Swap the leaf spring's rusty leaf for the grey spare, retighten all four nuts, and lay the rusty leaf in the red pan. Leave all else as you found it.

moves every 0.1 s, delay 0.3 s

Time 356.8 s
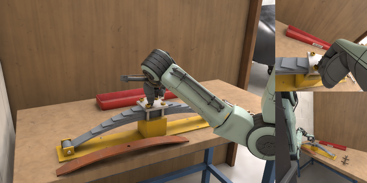C521 R517592460502597525511474596000t527553596i523561650m508552589r486549580e587585388

R492500490i501493498
R486500492i501492497
R482500499i501493498
R483500506i500501500
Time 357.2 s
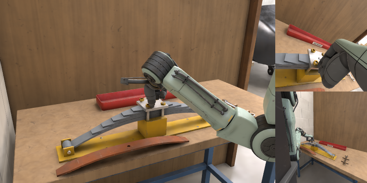C521 R516592455503597526511474596000t527553596i523559649m508552589r486549580e587585388

R492500512
R500499514i500501500
R505499512i499503501
R508500510
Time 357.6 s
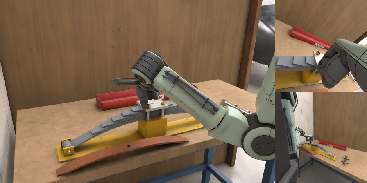C521 R509592457503597525511474596000t527553596i524555648m508552589r486549580e582584389

R511500507i499506503
R515500505i499508503
R518500501i498510504
R522501497i498510504
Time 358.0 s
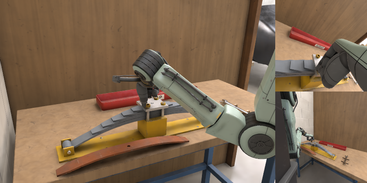C521 R510592461502597525510475596000t527553596i525550646m508552589r486549580e582584390

R523501491i498505502
R514499487i499502500
R505500490i500498499
R501502494i500497499
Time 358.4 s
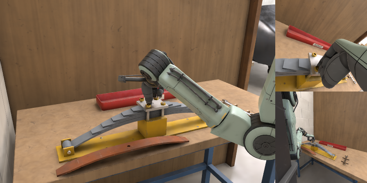C521 R517592460502597525511475596000t527553596i522562650m508552589r486549580e587585388

R501501498i500499500
hold
hold
hold
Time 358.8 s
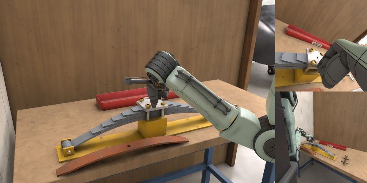C521 R519592457503597526511474596000t527553596i523557649m508552589r486549580e590585387

hold
hold
R495500497
R489500494
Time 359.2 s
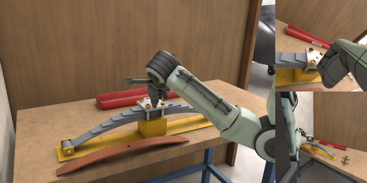C521 R519592457503597526511474596000t527553596i523558649m508552589r486549580e590585387

R486500494
R485500495
R484499499
R485500506
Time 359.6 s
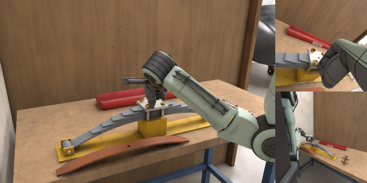C521 R515592455503597526511474596000t527553596i523557649m508552589r486549580e587585388

R492501511
R498500514
R504499513i500502501
R509500512
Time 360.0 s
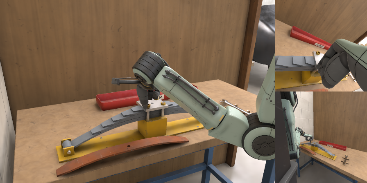C521 R510592457503597525511474596000t527553596i524555648m508552589r486549580e582584389

R512500508i499504502
R515500504i499505502
R516500498i499503501
R513500494i499502501
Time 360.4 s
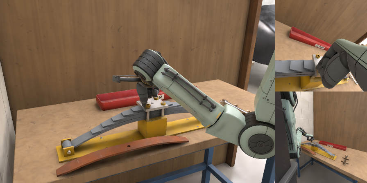C521 R511592461502597525511474596000t527553596i524557649m508552589r486549580e582584390

R508500491
R504500490i500497499
R500500489i501496499
R496500488i501495498
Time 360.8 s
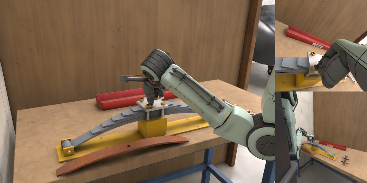C521 R517592460502597526511474596000t527553596i522562650m508552589r486549580e587585388

R491500489i501494498
R486500493
R484501500i500500501
R484501506i500499500
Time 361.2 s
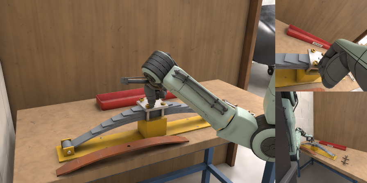C521 R515592455503597526511474596000t527553596i523557648m508552589r486549580e587585388

R492500511i500501500
R499499513
R504499512
R508500510i500501501
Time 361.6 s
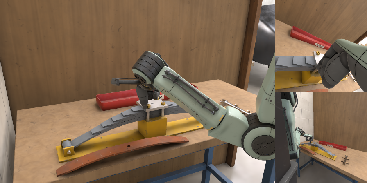C521 R509592457503597525511474596000t527553596i524555648m508552589r486549580e582584389

R512501508
R515501505i499506503
R518500501i498509504
R521500497
